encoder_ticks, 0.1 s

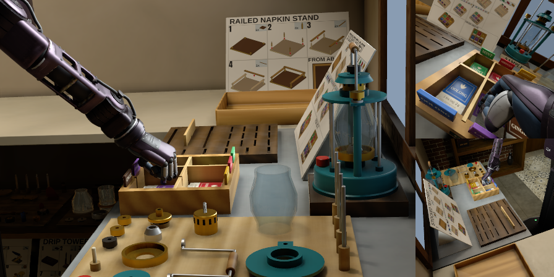R joints 63 74 -111 103 15 -20 99, 419 -305 846, -1 29 -96, 99 -14 -5, 0, tips 18 37 68, 14 40 105, 5 37 62, -9 34 56, -19 32 50. Torso joints 753. Base. Camera 504 -1656 1263, 1 97 -24, 100 -2 -6
2767,2888,781,3221,2219,1825,3176,0,18,37,68,14,40,105,5,37,62,-9,34,56,-19,32,50,753,0,0,2048

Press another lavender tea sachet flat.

2741,2884,802,3212,2194,1830,3202,0,18,37,68,14,40,104,5,37,62,-9,34,56,-19,32,50,753,0,0,2048
